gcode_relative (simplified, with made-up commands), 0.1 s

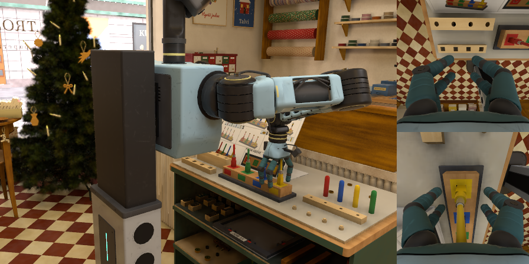R 399 -92 64, 0 -1 -100, -100 0 0, 73, tips 19 -45 131, 19 45 131, -19 44 131, -19 -44 131. L 370 281 195, 0 -1 -100, 0 -100 1, 30, tips 18 23 131, 19 -23 131, -19 -23 131, -19 23 131. Base. Camera -482 -802 481, 60 77 -23, 79 -61 1

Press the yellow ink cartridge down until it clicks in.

T1 G91 G1 X0.1 Y-0.8 Z-2.3 A0.0 B0.0 C0.0 S73.5
T2 G91 G1 X0.0 Y0.0 Z0.0 A0.0 B0.0 C0.0 S30.0
